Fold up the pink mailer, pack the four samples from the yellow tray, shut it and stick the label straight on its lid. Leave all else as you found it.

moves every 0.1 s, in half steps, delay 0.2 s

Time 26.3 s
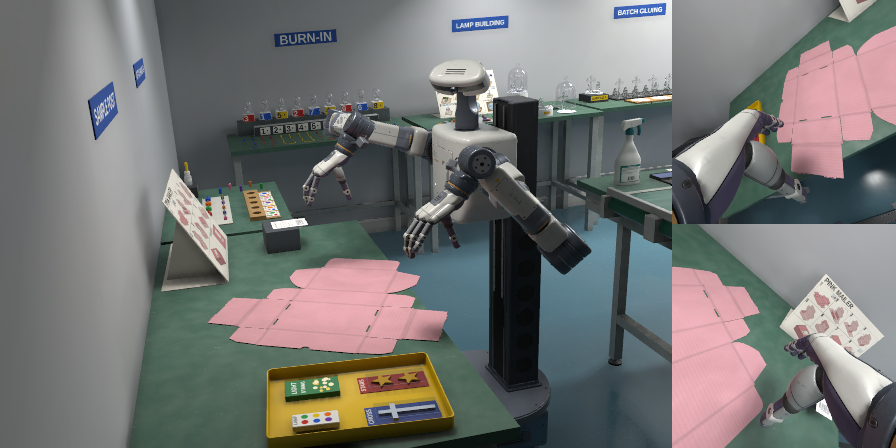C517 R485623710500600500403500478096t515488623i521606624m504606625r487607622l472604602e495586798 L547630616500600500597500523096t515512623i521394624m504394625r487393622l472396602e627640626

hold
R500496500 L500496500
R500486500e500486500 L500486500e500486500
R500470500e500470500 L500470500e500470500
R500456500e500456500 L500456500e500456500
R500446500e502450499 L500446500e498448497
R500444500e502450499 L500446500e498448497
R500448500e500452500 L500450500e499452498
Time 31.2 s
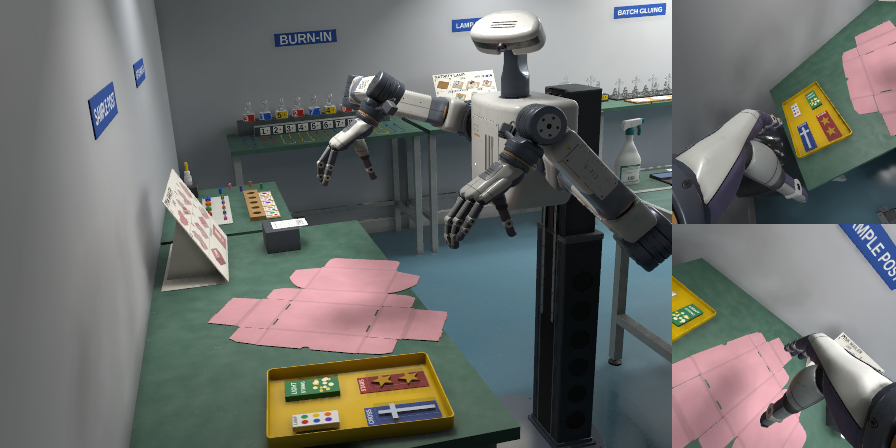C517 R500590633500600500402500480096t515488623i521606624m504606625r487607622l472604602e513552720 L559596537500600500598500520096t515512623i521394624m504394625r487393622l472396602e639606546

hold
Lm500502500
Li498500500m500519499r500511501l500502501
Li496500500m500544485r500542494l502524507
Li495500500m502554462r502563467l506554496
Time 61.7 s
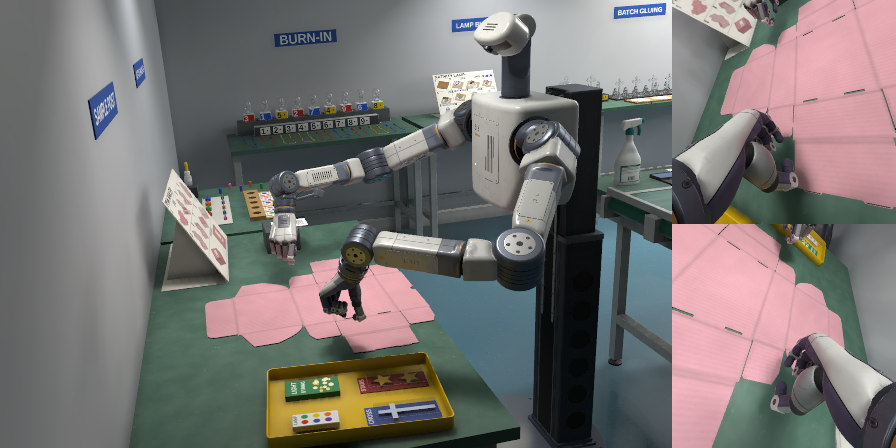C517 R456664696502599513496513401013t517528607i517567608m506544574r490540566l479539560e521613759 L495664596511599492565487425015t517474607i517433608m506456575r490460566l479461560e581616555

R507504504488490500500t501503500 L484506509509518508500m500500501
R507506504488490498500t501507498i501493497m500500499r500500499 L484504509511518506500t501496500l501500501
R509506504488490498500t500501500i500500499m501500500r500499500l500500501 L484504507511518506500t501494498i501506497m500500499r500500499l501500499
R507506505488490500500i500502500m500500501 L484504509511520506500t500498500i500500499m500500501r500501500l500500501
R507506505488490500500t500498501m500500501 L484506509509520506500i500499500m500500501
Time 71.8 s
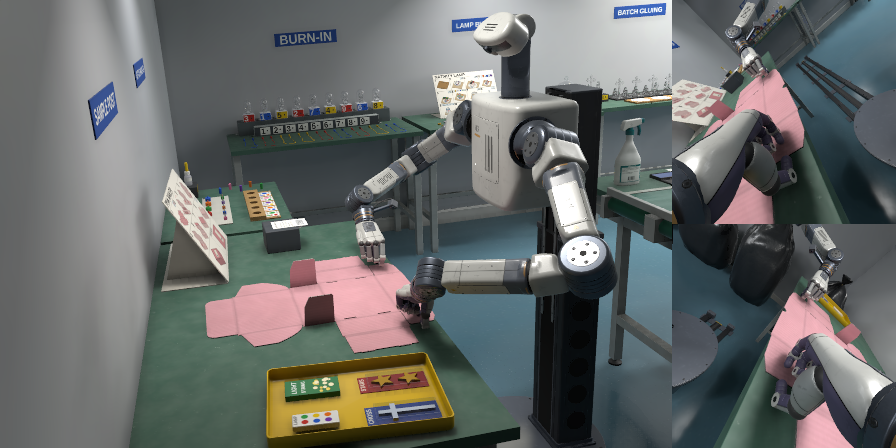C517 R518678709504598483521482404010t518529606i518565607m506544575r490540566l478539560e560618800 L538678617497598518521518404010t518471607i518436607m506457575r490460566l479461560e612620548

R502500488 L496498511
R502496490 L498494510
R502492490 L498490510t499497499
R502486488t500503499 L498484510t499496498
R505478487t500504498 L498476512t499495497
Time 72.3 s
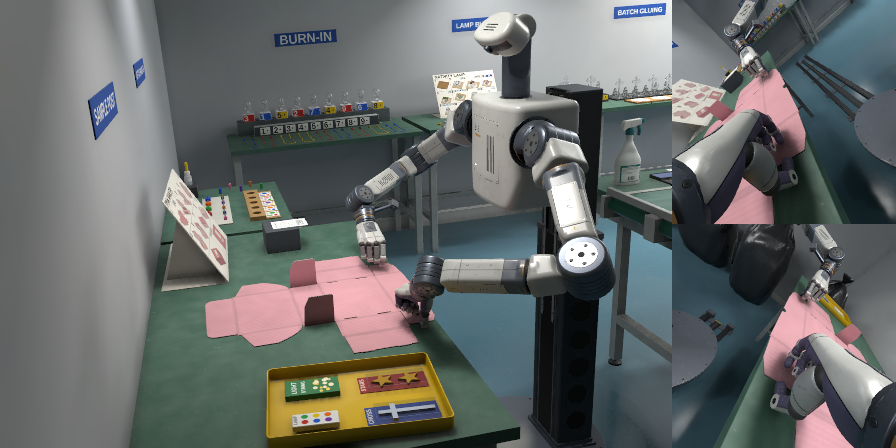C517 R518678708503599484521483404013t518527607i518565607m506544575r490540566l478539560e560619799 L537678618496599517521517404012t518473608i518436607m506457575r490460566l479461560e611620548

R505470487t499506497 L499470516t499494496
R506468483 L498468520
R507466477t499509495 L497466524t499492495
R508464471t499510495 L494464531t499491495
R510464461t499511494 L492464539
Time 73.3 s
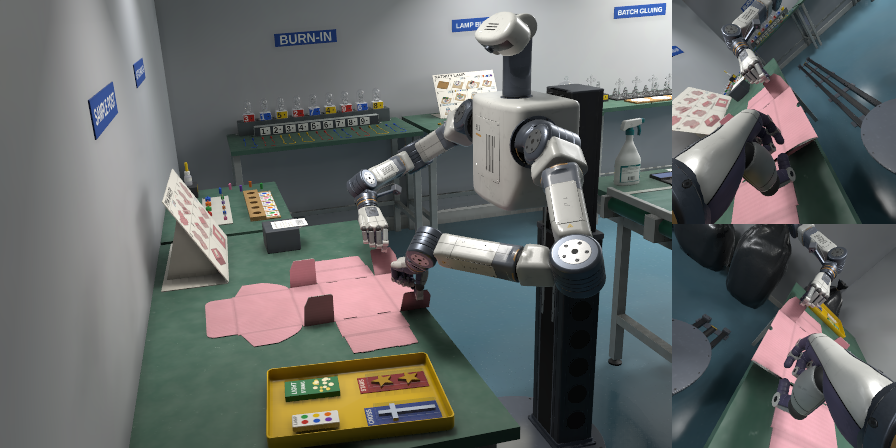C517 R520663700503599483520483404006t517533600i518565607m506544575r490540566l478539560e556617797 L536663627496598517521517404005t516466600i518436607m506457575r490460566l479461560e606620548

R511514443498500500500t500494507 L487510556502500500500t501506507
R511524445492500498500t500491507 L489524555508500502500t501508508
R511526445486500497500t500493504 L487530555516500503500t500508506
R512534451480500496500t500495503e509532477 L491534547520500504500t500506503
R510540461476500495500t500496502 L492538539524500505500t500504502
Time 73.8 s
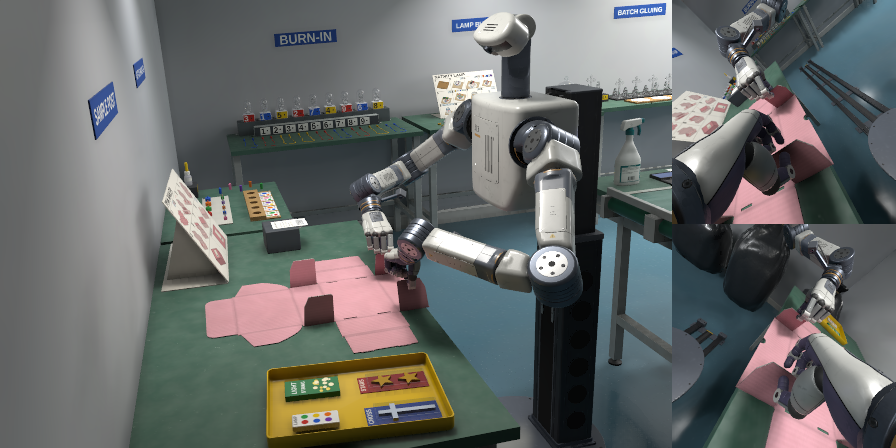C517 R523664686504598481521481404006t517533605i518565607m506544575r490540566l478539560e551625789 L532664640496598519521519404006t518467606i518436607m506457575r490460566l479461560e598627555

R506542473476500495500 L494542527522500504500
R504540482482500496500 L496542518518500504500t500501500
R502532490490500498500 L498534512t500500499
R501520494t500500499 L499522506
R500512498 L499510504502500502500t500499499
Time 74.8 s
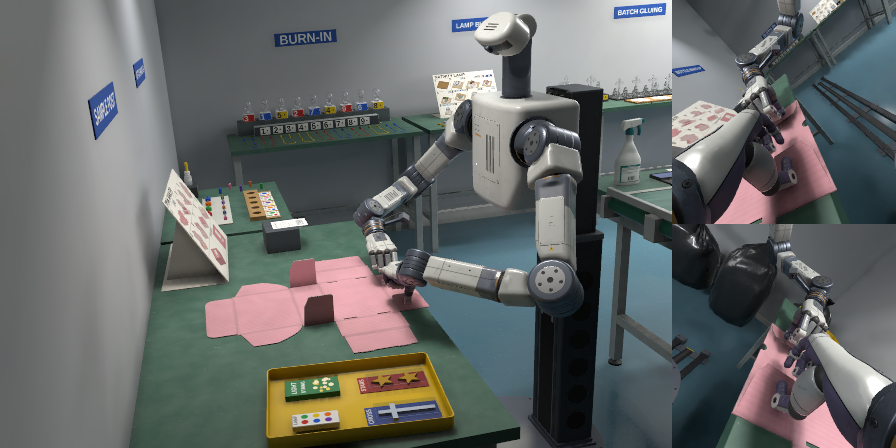C517 R525675676507593465520464409011t517528607i518565607m506544575r490540566l478539560e555633784 L531674650492593536520537409011t517472607i518436607m506457575r490460566l479461560e601636562

R489446555524500505500 L513446444478500496500
R486468558518500504500 L514468440484500497500
R489488553510500500500 L511490447491500496500
R492498541 L508498459
R494498529502500500500 L506500471
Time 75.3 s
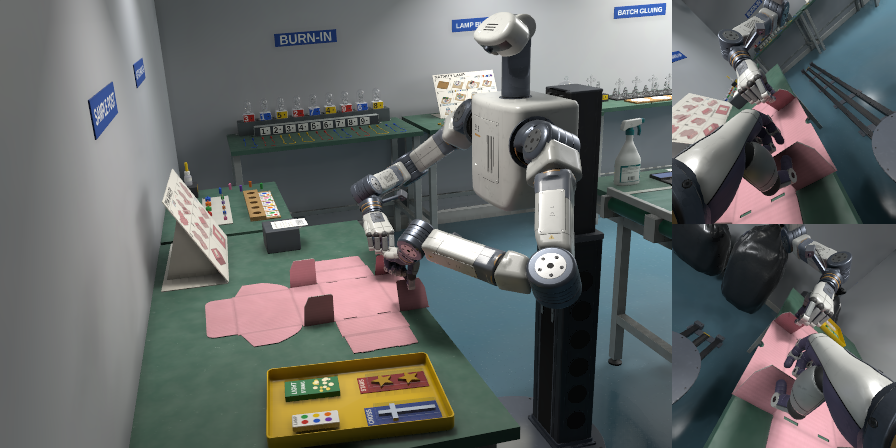C517 R523663686503598481521481404010t518529607i518565607m506544575r490540566l478539560e551624790 L533663640495598519521520404010t517471606i518436607m506457575r490460566l479461560e599626554

R496498518 L504496482
R498486508 L502488492
R499472504 L501470496
R498466502 L500468500
L500478500
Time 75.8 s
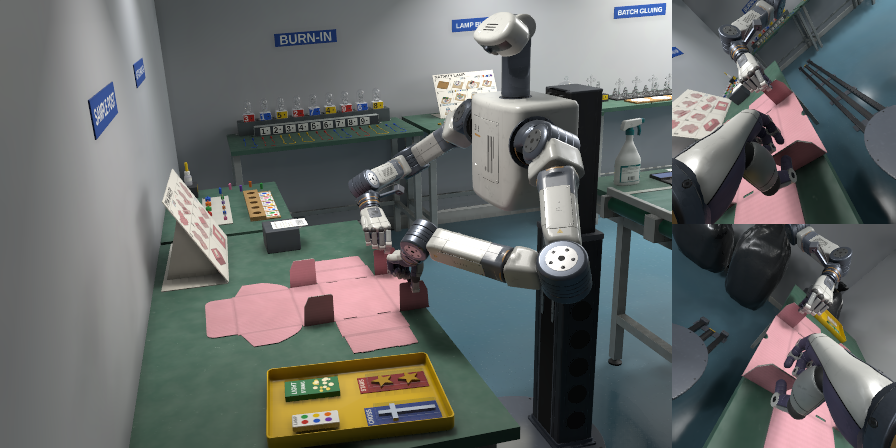C517 R522662693503599483521483404010t518529607i518565607m506544575r490540566l478539560e553620794 L534661633496598518521518404010t517471606i518436607m506457575r490460566l479461560e602623551

hold
hold
R500500498
R499500504 L493498503
R487500526 L462490519498496500500
R469500551 L427484540494488499500
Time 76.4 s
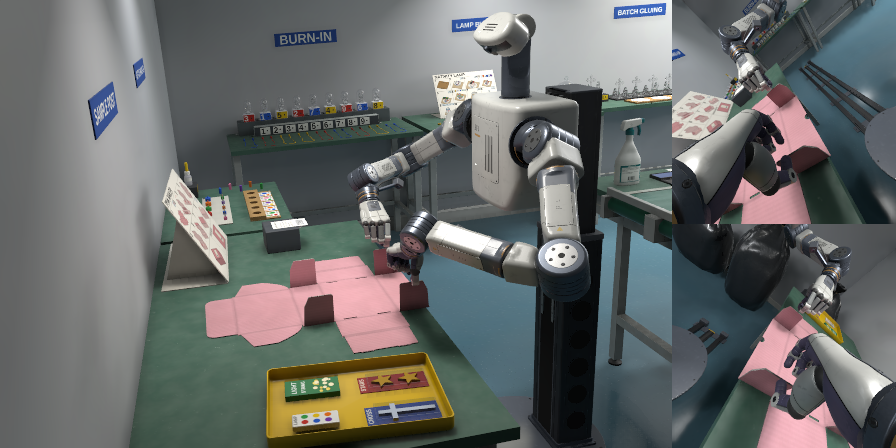C517 R521657693503599483521483404010t518529607i518565607m506544575r490540566l478539560e552618794 L534657633496598518521518404010t517471606i518436607m506457575r490460566l479461560e601621550

R456502565 L404490562493478496500
R452506568 L403502574491472496500
R451510564 L407512577489468496500
R450512557 L411518576488466498500
R445516552 L418538571490470498500
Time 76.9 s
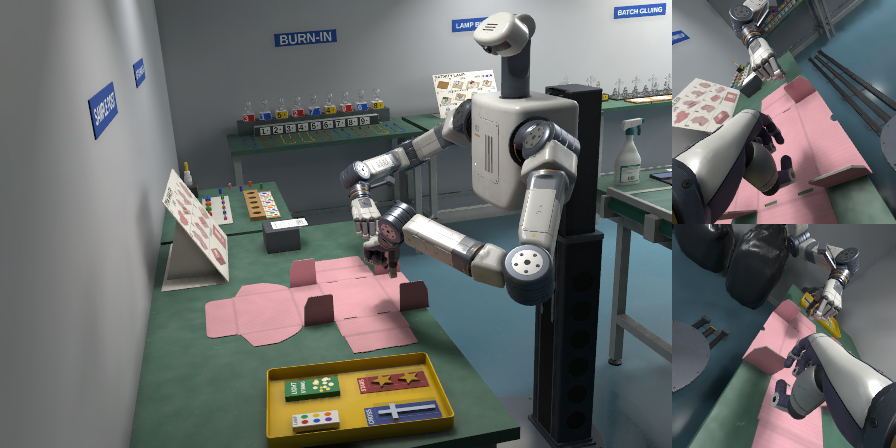C517 R514658704503599483521483404010t518529607i518565607m506544575r490540566l478539560e555614799 L518656643497599513533513406010t517471606i518436607m506457575r490460566l479461560e585627560

R441520549 L428562565492476498500
R438522547 L447588551496486499500
R438524545 L464600536
R440524543 L484590519
R443528542e477508481 L496564507
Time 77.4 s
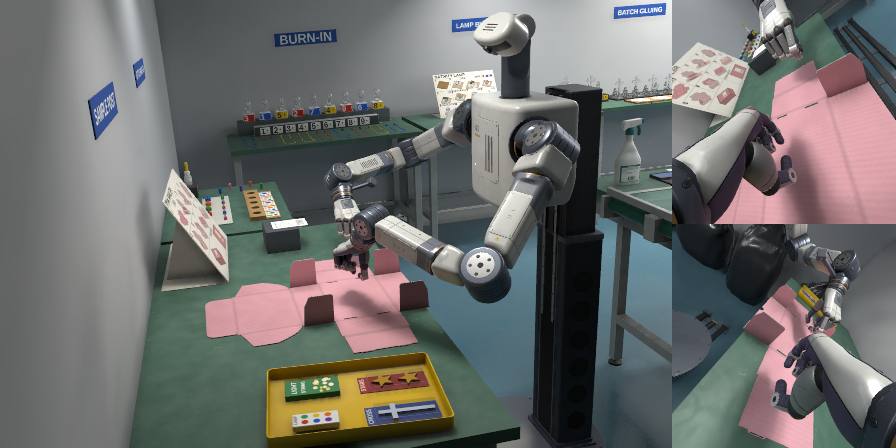C517 R501662717504598483521483404010t518529607i518565607m506544575r490540566l478539560e554614798 L500666659498600505552505415009t517470606i518436607m506457575r490460566l479461560e569634578

R444536536e476510477 L500532500
R451544529
R468534516
Lt501501502
R496502501
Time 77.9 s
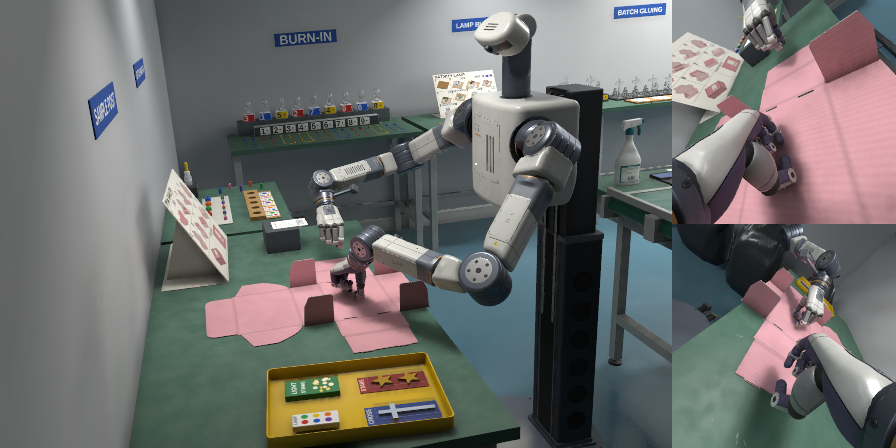C517 R488669726503598483521483404010t518529607i518565607m506544575r490540566l478539560e548617793 L498679661497600505553506415009t517470605i518436607m506457575r490460566l479461560e570638582

Lt500501503
hold
Lt500502503
R498502500
R496502501
hold
Lt501502503
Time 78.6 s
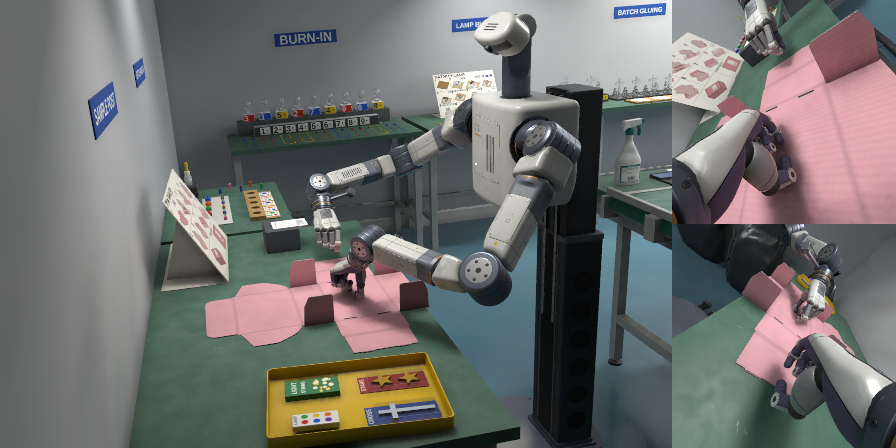C517 R486671727503599483521483404010t518529607i518565607m506544575r490540566l478539560e548618792 L498679661497600505553506415009t517470606i518436607m506457575r490460566l479461560e570638582

R498502500
Lt501503503
hold
R498514500 Lt500503503
R496534499
R496544497 Lt500503503
R497536493
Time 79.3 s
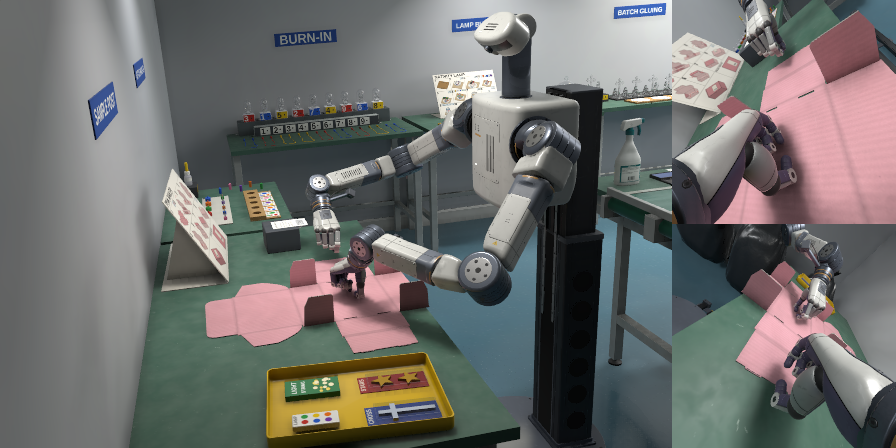C517 R485673727503599483521483404010t518529607i518565607m506544575r490540566l478539560e548618791 L498678661497600505553506415010t517471606i518436607m506457575r490460566l479461560e570638582

R500520490
R503508484
R503502484t499500500
R502496488
R500490490
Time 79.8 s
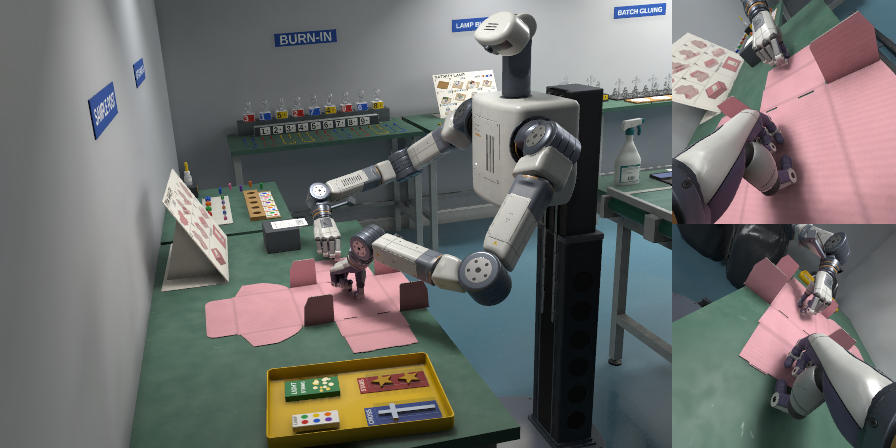C517 R486678725503599483521483404011t518528606i518565607m506544575r490540566l478539560e547621789 L498678661497600505553506415010t517471606i518436607m506457575r490460566l479461560e570638582

R500484490 Lt501502503
R500476490t500503498
R503470486t499504498
R502466482
R503462476t499505497
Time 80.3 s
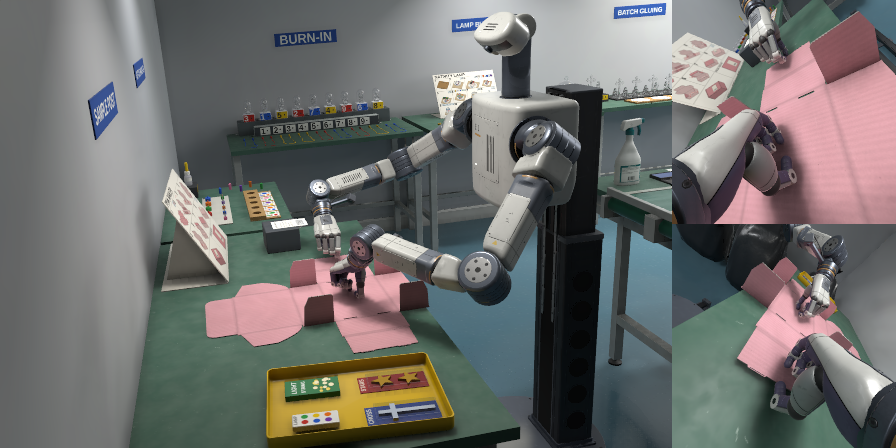C517 R486675725503599484521483404013t518527608i518565607m506544575r490540566l478539560e547620790 L498678662497600505553506415010t517471607i518436607m506457575r490460566l479461560e570638582

R504460470t500506496
R508460461t500507496
R510464451t499507497
R511470445t499507497 Lt501501502
R512480441
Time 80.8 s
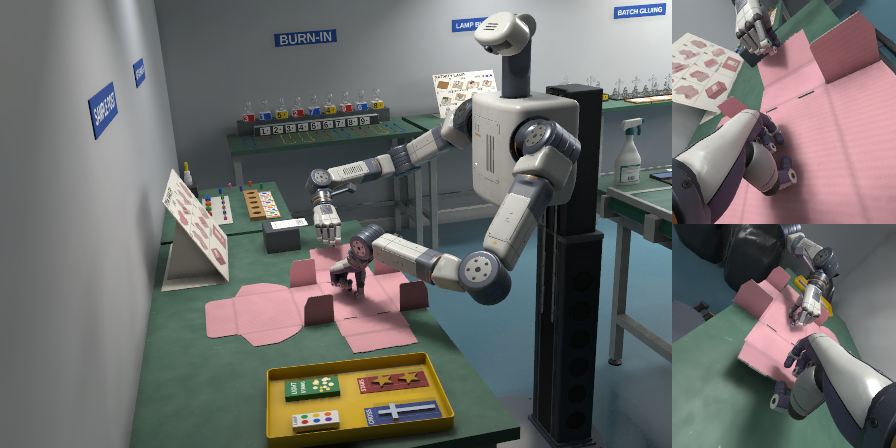C517 R487665721503599484520483403012t518527605i518565607m506544575r490540566l478539560e546618791 L498678662497600505553506415010t517471607i518436607m506457575r490460566l479461560e570638582

R509488443t500505500e484502487
R504490470498500498500
R495486513496500497500t500500503
R486500550495500497500t500498504
R485530566494500499500t500496503
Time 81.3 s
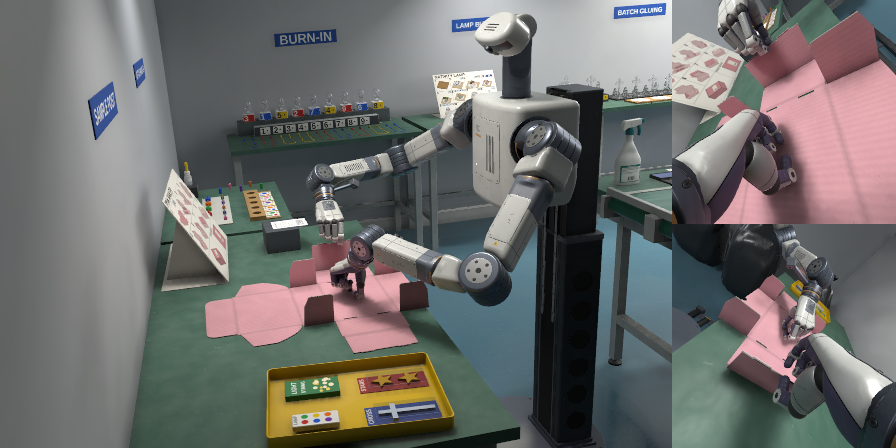C517 R489660710503599483521483404005t517534603i518565607m506544575r490540566l478539560e544617789 L498678661497600505553506415009t518470606i518436607m506457575r490460566l479461560e570638582

R485556562492500498500t500496502
R487562553486500497500t500497501 Lt501503502
R490558539482500496500
R493556527480500496500
R496546507484500497500
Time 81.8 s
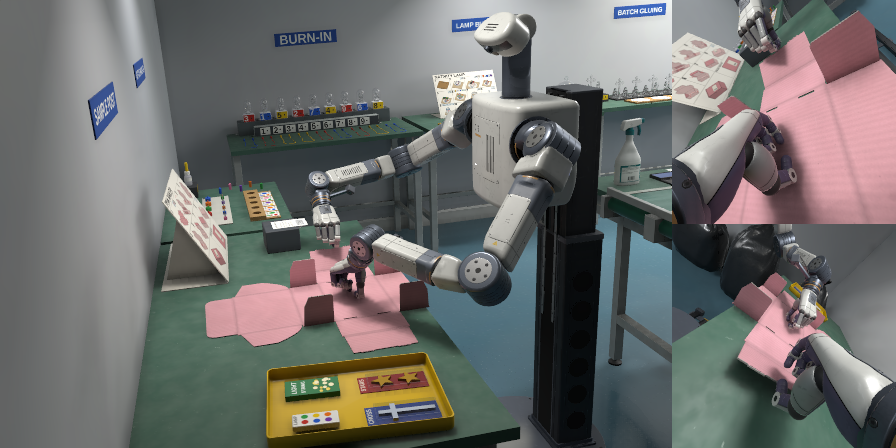C517 R486668724505597475520475405009t517530606i518565607m506544575r490540566l478539560e547618791 L498678661497600505553506415009t518470606i518436607m506457575r490460566l479461560e570638582

R501528484
R505502464
R507476456506500501500 Lt500502503
R509458453512500502500
R511448447520500504500e484472507
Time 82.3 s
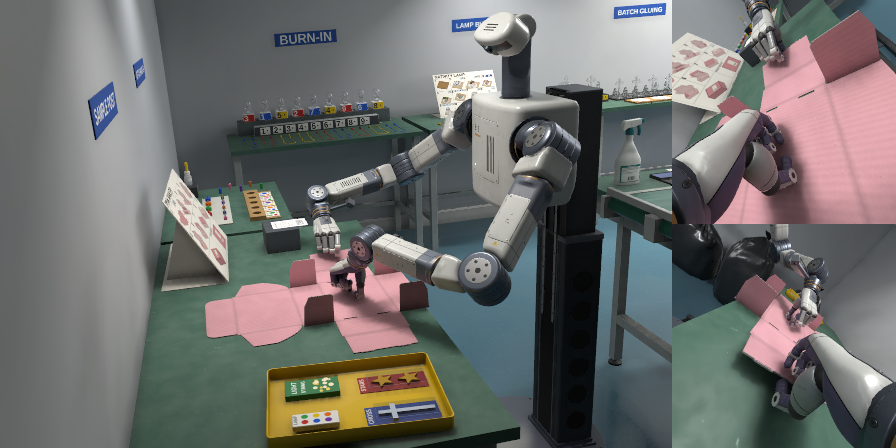C517 R486675722507594467520466408010t517530606i518565607m506544575r490540566l478539560e548624788 L497678661497600505553506415010t518471606i518436607m506457575r490460566l479461560e570638582

R509458453518500504500
R504476472512500502500
hold
hold
R498502500
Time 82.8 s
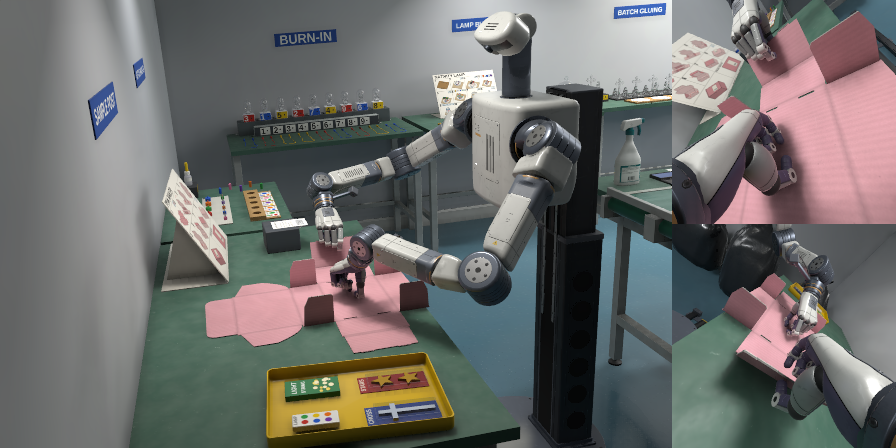C517 R488666713504598478520478405010t517529607i518565607m506544575r490540566l478539560e546619789 L498678661497600505553506415009t518470606i518436607m506457575r490460566l479461560e570637582

hold
hold
R498500498
Rt501500499
R498502498
R498502498
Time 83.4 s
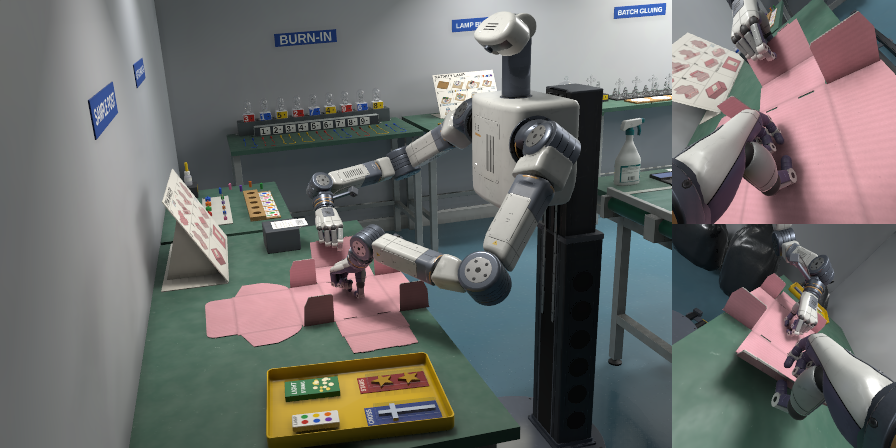C517 R488666713504598478520478405010t517529607i518565607m506544575r490540566l478539560e545619789 L498678661497600505553506415010t517471606i518436607m506457575r490460566l479461560e570637582

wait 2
Rt499500500i500496500
Lt501503502
Ri500495500
Ri501495500
Ri501495500 Lt500503503
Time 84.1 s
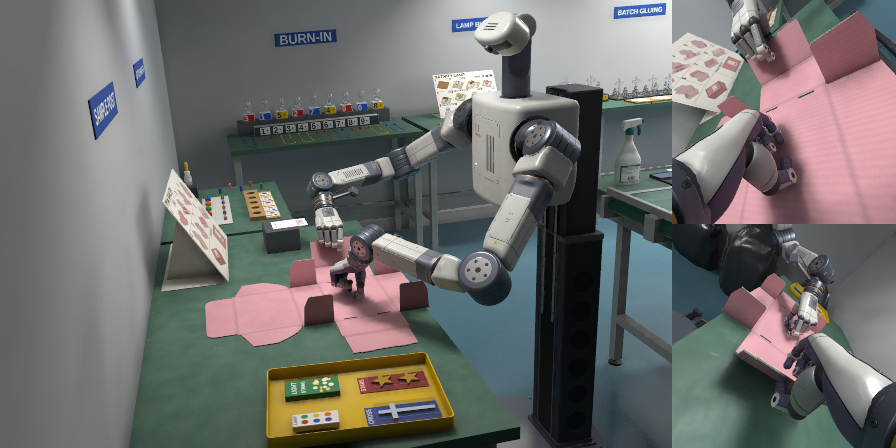C517 R488666713504597478521478405009t518529606i518562608m506543575r490540566l478539560e545620789 L498678661497600505553506415010t518471606i518436607m506457575r490460566l479461560e570637582

Ri501495500
Ri500495500
Ri500495500
Rt500501500i500500499
Rt501505499i501498498m500500498r500501499l501500498
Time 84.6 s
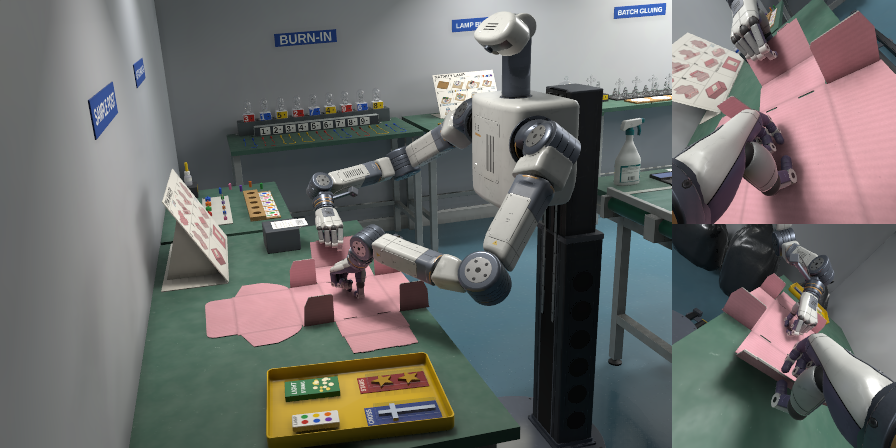C517 R488666713504597478520478405005t517529606i519555608m506543575r490540566l478539560e545620789 L498678661497600505553506415010t517471606i518436607m506457575r490460566l479461560e570637582

Rt501509497i501495496m500500497r500500497l501500497
Rt501511495i502492495m500500497
Rm500500497r500500497l501500497
Rt501510496i500492497m500500497
Rm500500497r500500497l501500498 Lt501502502
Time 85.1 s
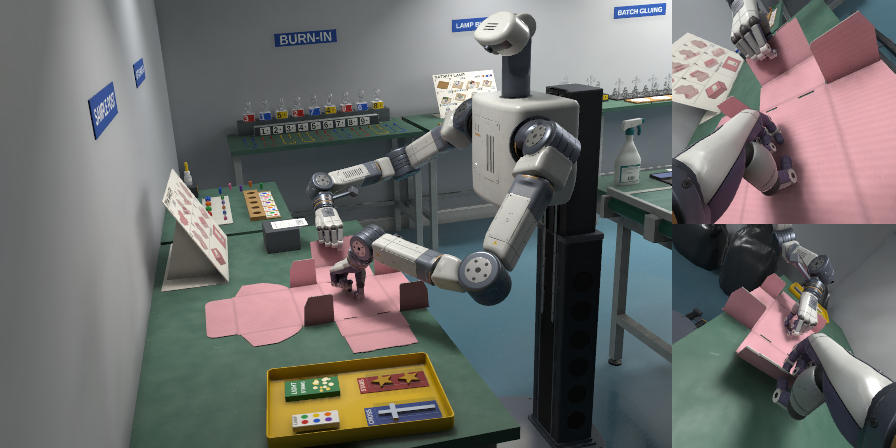C517 R488666713504598478521478405000t518534605i521550605m506543572r490540564l479539557e545620789 L498678661497600505553506415010t517471606i518436607m506457575r490460566l479461560e570637582

Rm500500497r500500497l500500498
R498498502t501511493i500492495m500500497l500500498
R497492504
R498480502m500500497r500500497l500501498 Lt500502502
R499464494
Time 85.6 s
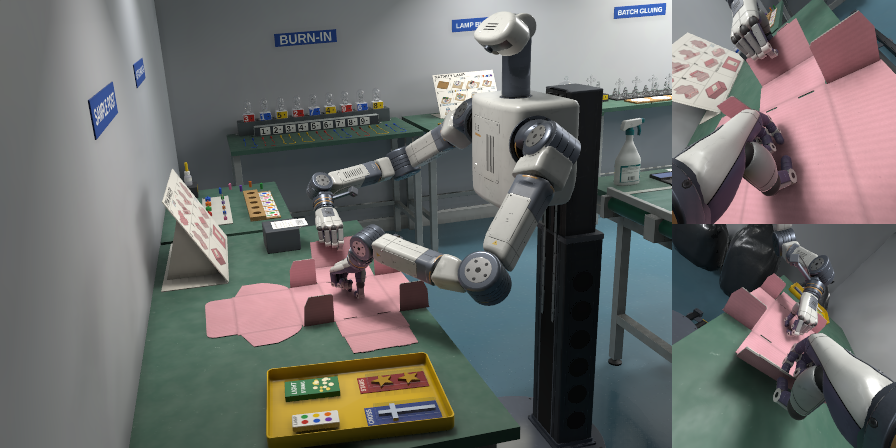C517 R488666713505598478521478405000t518534607i520549606m507544567r490541562l479539554e545620789 L498678661497600505553506415010t518471606i518436607m506457575r490460566l479461560e570637582

R502450480
R505442466502500500500m500501498r500501497l500501499
R508442451506500501500
R510448439508500502500
R511458433510502502500i501493495r499500498l500501499
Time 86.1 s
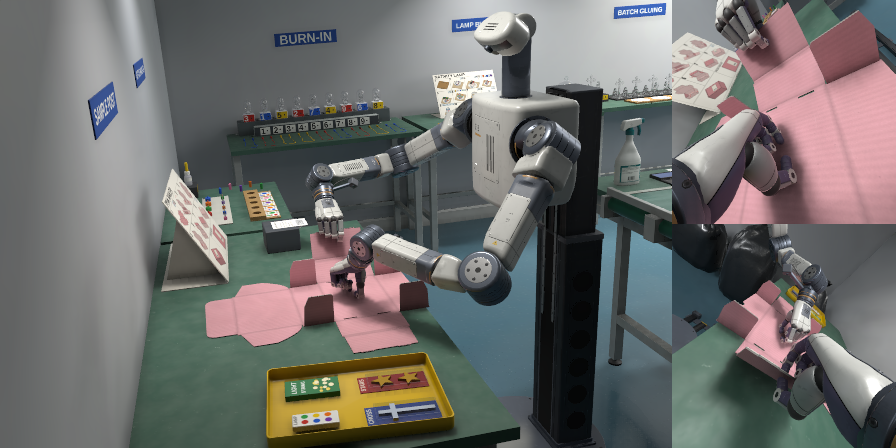C517 R489657710504598479521478405000t518534607i520549606m507544564r490542559l479540552e544617789 L498678661497600505553506415010t517471606i518436607m506457575r490460566l479461560e570638582

R511472435512502502500
R509484447510502502500 Lt501501502
R504496470506500499500
hold
R498506498
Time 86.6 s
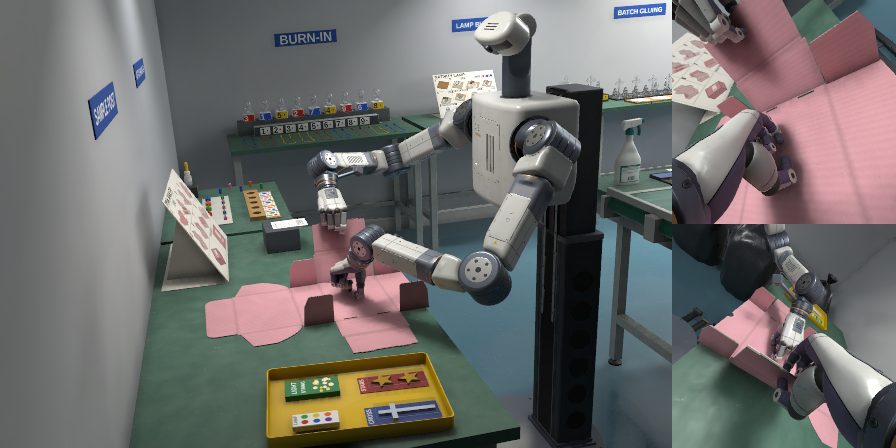C517 R492647696502599487521487403000t518534607i520548606m506546563r490543556l478542551e537616783 L498678661497600505553506415010t517471606i518436607m506457575r490460566l479461560e570638582

hold
R498508500t501508496i501495497
Rt500503498i500498499m500499500
Rt500499500i500501500m500500501
Rt500497500i499503501m500500501
Rt500495500i499505501m500500501 Lt501502502
Rt499485500i498520501m500498504r500498505l500499504
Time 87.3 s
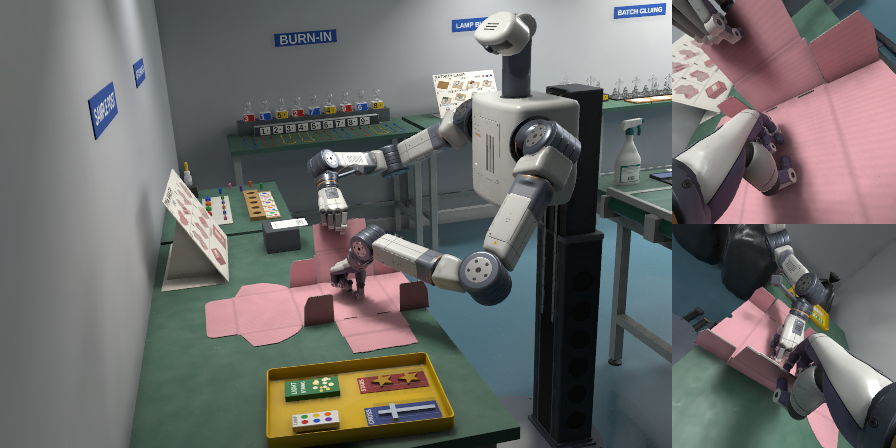C517 R492647695502599488521488403000t518533607i520549606m506546563r490543556l478542551e536616782 L498679661497600505553506415009t517470606i518436607m506457575r490460566l479461560e570638582

Rt497479506i496527505m500500505l500499503
Rt498472511i497525506m500499507r500498508l501498505
Rt498476510m500499505r500500504l500500503
Rt499484505i499506502m500499504r500501503l500501503
R498500500t501495501m500499503r500500502l500500502
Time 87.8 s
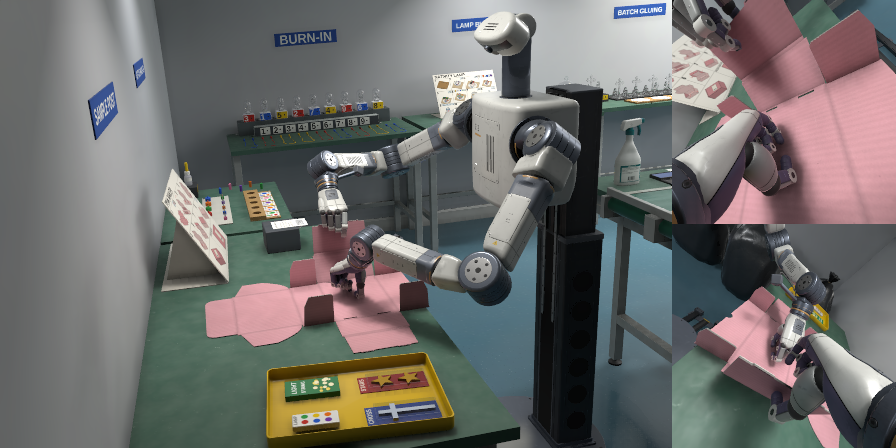C517 R492647695502599488521488403037t516509614i516576612m506545569r490541561l478540554e536616782 L498679661497600505553506415009t518470605i518436607m506457575r490460566l479461560e570638582

R498488500t499507501
R498470500t498512501
R498448500t498511501r500500501l501500501e487476504
R502438492t500508500 L502504498
R508448459506500501500t500506499 L502470490t500502503
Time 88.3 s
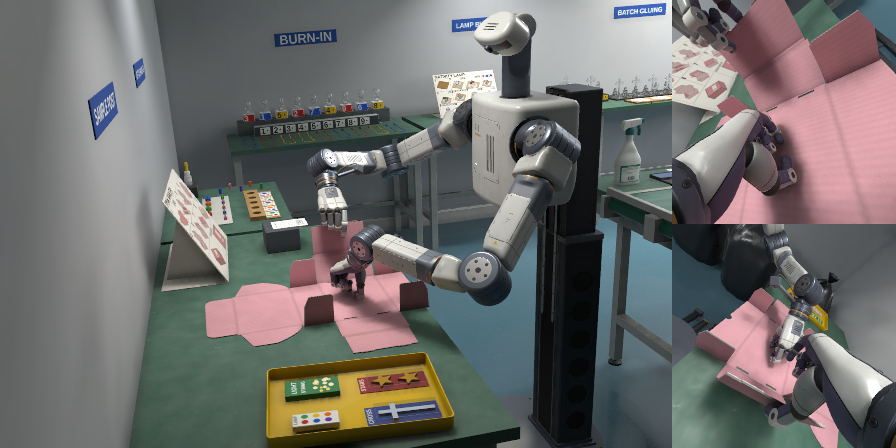C517 R492645695503599488521488403048t514500620i515582614m506543574r490541565l478540558e536615782 L498679661497600505553506415009t518470605i518436607m506457575r490460566l479461560e570638582

R520472422512500502500t501504499l500499501 L505432476502504500500
R527494397518500504500t501502499 L509422443504512501500t500501500
R529512396516500503500t501501496 L522444411506518501500t500499499
R524538409512500502500t500501494 L526466389507522504500
R519566426t500501495 L529476385507524504500t500499499
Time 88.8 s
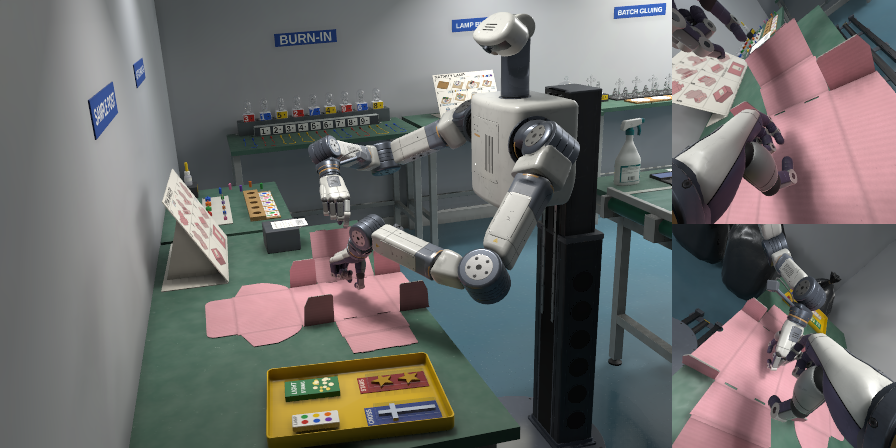C517 R495636683501600495521495402039t515509619i515582614m506543574r490541566l478539559e528612774 L498669657497600506550506414011t518472608i518436607m506457575r490460566l479461560e570634577

R514586442t500501497 L527480385508524502500
R510594449 L527480387508524502500
R509600457 L527480385508522502500
R507602467500500502500e515538476 L527486385507520504500
R504606480e519536486 L525496385506516501500
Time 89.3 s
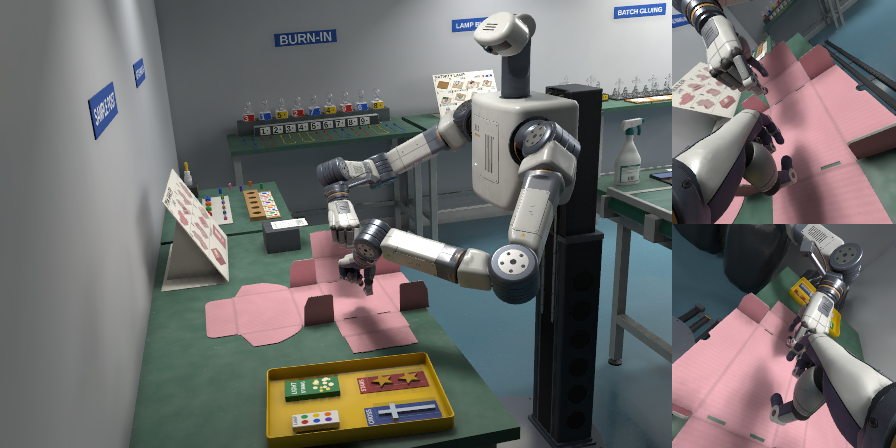C517 R499651666501600500521500402037t515511613i515582614m506543574r490541566l478539559e525619761 L505662630496599513533513406010t518471606i518436607m506457575r490460566l479461560e582626560

R502604492 L525506385504512501500
R502586498 L525518387e541472469
R500558500 L524528391
R500528500 L521548404
L515562424
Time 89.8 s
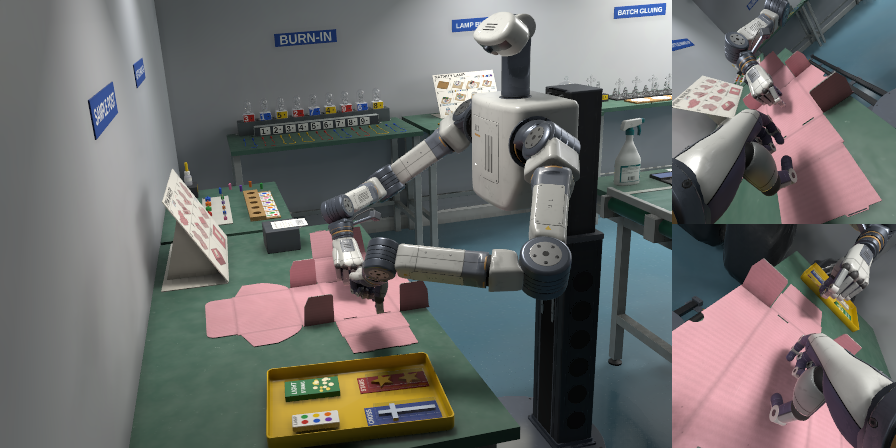C517 R500675661500600500521500402036t515511613i515582614m506543574r490541566l478539559e529628756 L511661603496598518521518404010t518471606i518436607m506457575r490460566l479461560e593620551

L507552456
hold
hold
hold
hold
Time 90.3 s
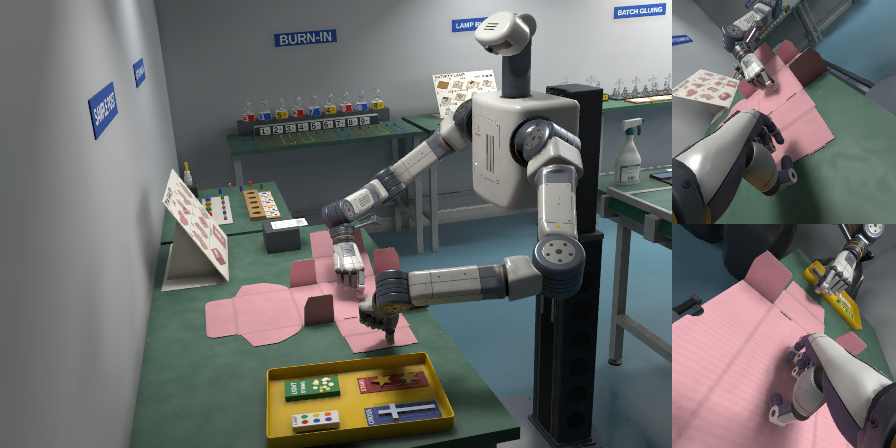C517 R500677661499600500521500402037t516511612i515582613m506543574r490541566l478539559e530629756 L515671587496598518521518404010t518471606i518436607m506457575r490460566l479461560e598619550

Rt499500500
L496502497
L495502497
Rt499501501
hold
hold
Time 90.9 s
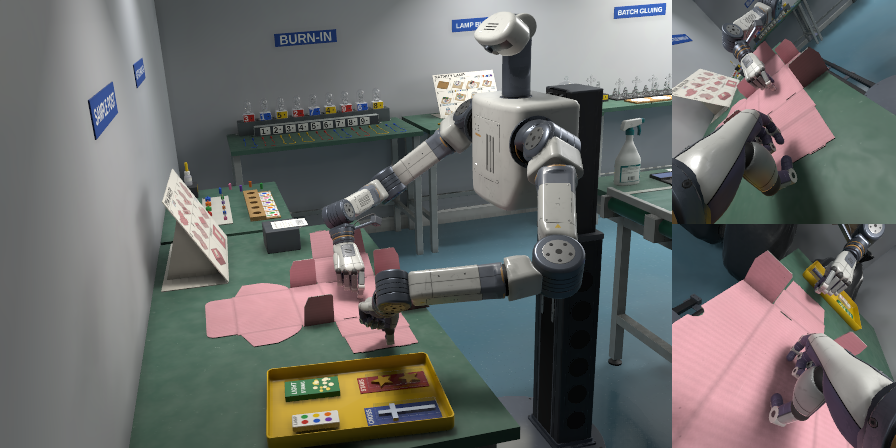C517 R500677661499600500521500402037t515511612i515582613m506543574r490541566l478539559e530629756 L515671587496598517521518404010t518471606i518436607m506457575r490460566l479461560e598619550

L498526500
L498544500
L498548502
L495528503
Ri501501502 L496514511
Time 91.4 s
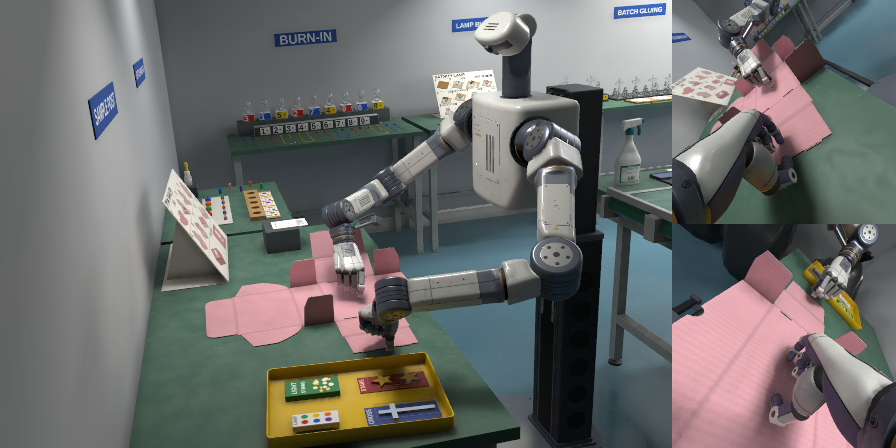C517 R500677661499600500521500402037t515511612i515582613m506543574r490541566l478539559e530629756 L515676587496598518521518404010t518471606i518436607m506457575r490460566l479461560e597621551

Rt499502502 L495504515
L495498513
L496492511
Rt498502501 L496486509
Rt498503501i500502501 L496480509500502500500t500497499
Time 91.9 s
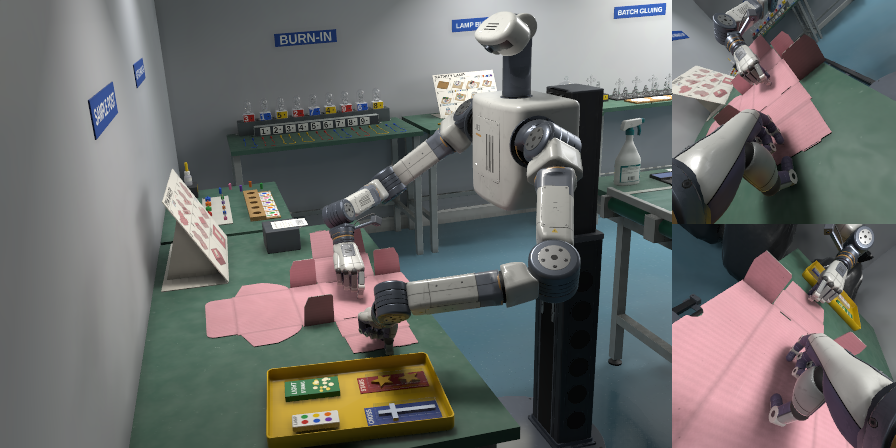C517 R500676661499600500520500402037t516510613i515581614m506543574r490541566l478539559e530629756 L514678589496598517521518404011t518472607i518436607m506457575r490460566l479461560e597623552

L496472511
L495468515t499495497
Ri500502501 L494464519
Rt498503501 L493464525t499494496
Ri500503501 L491462535t499493496
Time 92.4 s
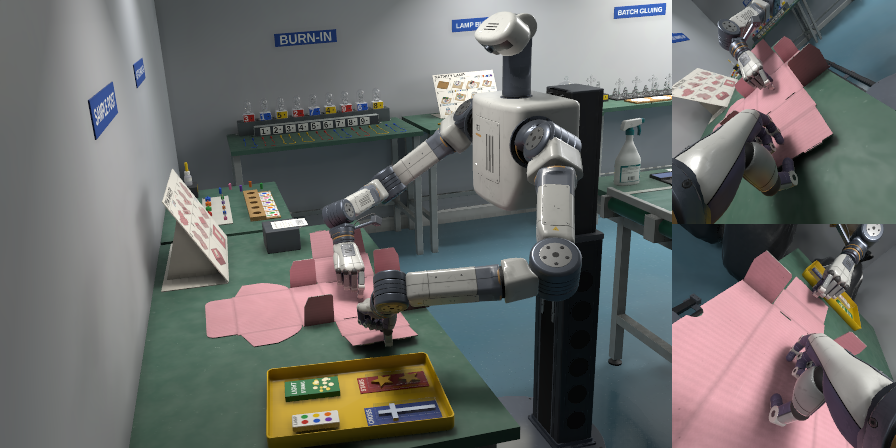C517 R500676661499600500520500402037t515510613i515581614m506543574r490541566l478539559e530629756 L514672590496599517520517404013t518474608i518436607m506457575r490460566l479461560e597621551

Rt498504501 L489462543
L487466553t500493497
R500518502t498504500 L487476556t500494498e481498504
L487486555
L489490545t500497501
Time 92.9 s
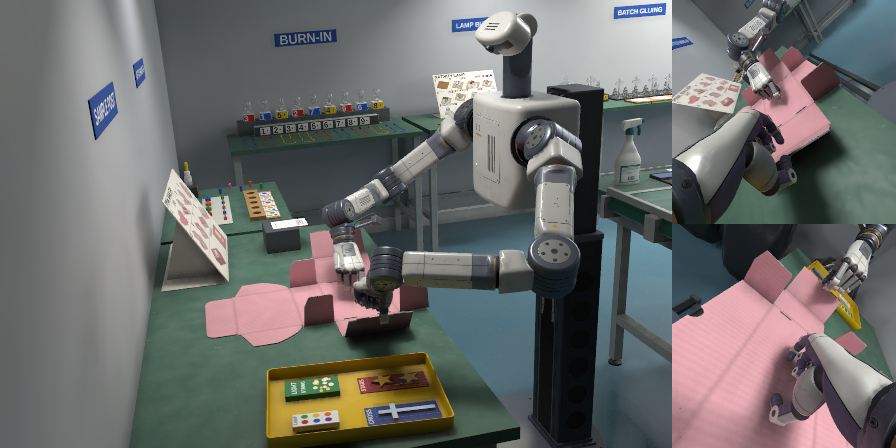C517 R500676661499600500520500402037t515511613i515582614m506543574r490541566l478539559e530629756 L513662598496599517520517404009t517470603i518436607m506457575r490460566l479461560e595619550

Ri500502501 L496488507504500499500t500499502
L505488466t500501503
Rt499502501 L511514437506500501500t500502504
Ri500502501 L511544433506500501500t501504503
Rt499501501 L510564441512500502500
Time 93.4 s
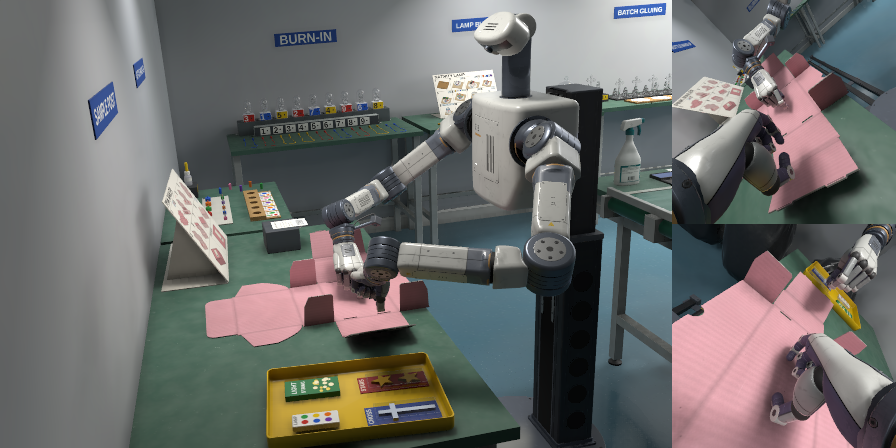C517 R500677661499600499520499402036t514512612i515583613m506543574r490541566l478539559e530629756 L512659600496598518520519404005t517466604i518436607m506457575r490460566l479461560e593618550

L505562454516500503500
L504560468520500504500t500501500
L502554478518500504500
Rt500501501 L498538502512500502500
L491516525
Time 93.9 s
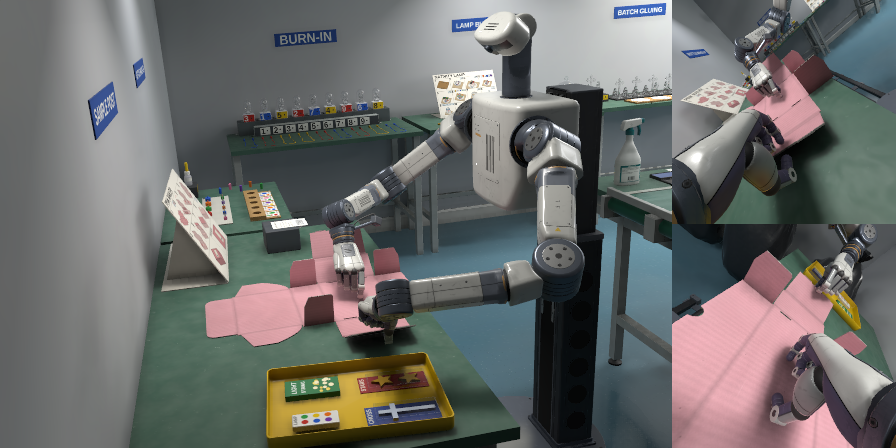C517 R500677661499600499520500402036t514512612i515582613m506543574r490541566l478539559e530629756 L515672589493595530520531407009t518470607i518436607m506457575r490460566l479461560e598622551

L488490540498500498500
Rt500501502 L487466544493500496500
L486450550484500497500e488476487
L487450553480500496500
L490468539484500497500
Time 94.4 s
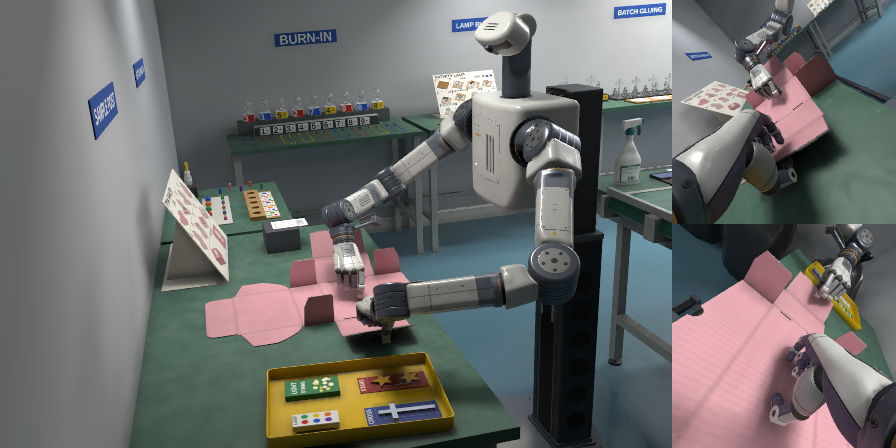C517 R500677661499600500521500402036t515512612i515582613m506543574r490541566l478539559e530629756 L513671596494595531520531407009t518470607i518436607m506457575r490460566l479461560e597625553

hold
L498500502
Rt500500501i500503502
Lt499500499
Li500504500
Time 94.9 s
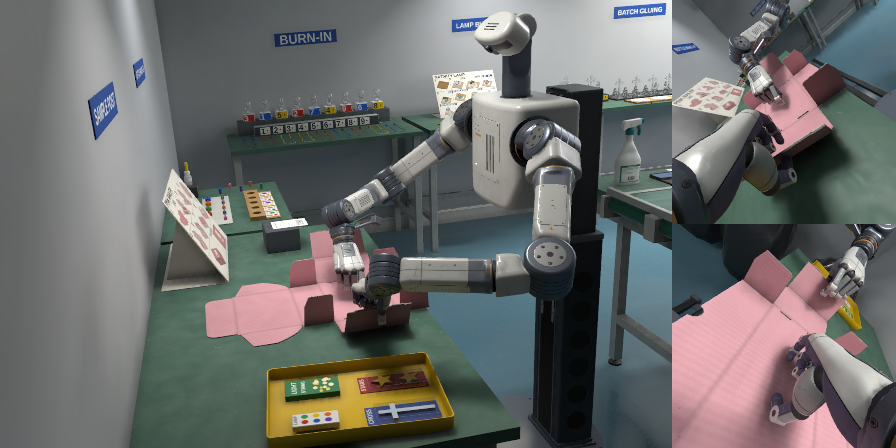C517 R500677661499600500521500402036t515512612i515582613m506543574r490541566l478539559e530629756 L512665601495597522520523405010t518471607i518436607m506457575r490460566l479461560e594621552

Lt500499500
Lt500499500i500504500
Ri499504501 Lt500499500i500505500
hold
Rt500501500 Li500505500
Li500505500
